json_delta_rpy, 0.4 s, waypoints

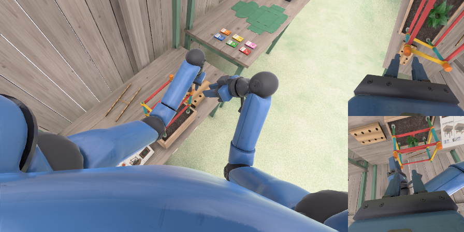R 489 -59 1217, 34 57 -75, -86 52 0, 32. L 603 9 1084, 18 -5 -98, 29 96 0, 34. Base. Camera 91 12 1738, 44 9 -90, 19 -98 0

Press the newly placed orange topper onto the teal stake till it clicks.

{"right": {"position": {"x": 0.3, "y": 0.0, "z": -0.3}}, "left": {"position": {"x": 0.4, "y": 0.2, "z": -0.5}, "grip": 0.00}, "base": {"forward": -0.2, "left": -0.1, "turn_left": 0.0}}
